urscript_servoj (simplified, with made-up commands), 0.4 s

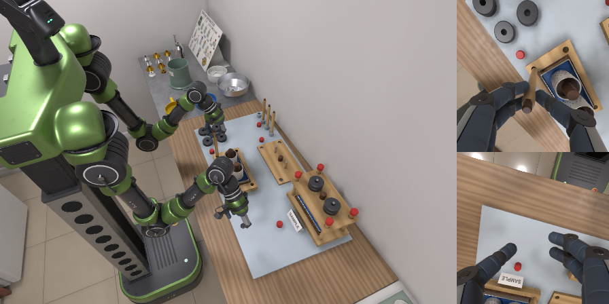R joints 12 1 137 -36 -111 -142, 399 -350 191, 0 0 -100, -32 95 0, 43, tips 0 -31 145, 12 30 147, -12 30 147. L joints -16 11 127 16 -102 162, 478 78 198, -3 3 -100, 74 -67 -4, 6, tips 0 10 145, 12 -13 147, -12 -12 147. Torso joints 616. Base. Camera 230 -763 1085, 22 61 -76, 92 -38 -4
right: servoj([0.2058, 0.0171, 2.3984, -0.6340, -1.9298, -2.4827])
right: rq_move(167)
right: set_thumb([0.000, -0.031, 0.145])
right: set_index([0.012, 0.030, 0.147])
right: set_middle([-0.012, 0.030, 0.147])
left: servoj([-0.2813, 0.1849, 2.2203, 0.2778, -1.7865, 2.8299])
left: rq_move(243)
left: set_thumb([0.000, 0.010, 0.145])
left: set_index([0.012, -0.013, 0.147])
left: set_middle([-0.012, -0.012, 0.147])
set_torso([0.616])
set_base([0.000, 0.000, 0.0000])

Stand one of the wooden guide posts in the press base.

right: set_index([0.012, 0.029, 0.147])
left: servoj([-0.2828, 0.1809, 2.2181, 0.2785, -1.7810, 2.8241])
left: rq_move(255)
left: set_thumb([0.000, 0.005, 0.143])
left: set_index([0.012, -0.009, 0.145])
left: set_middle([-0.012, -0.008, 0.145])
set_base([0.000, 0.000, -0.0003])
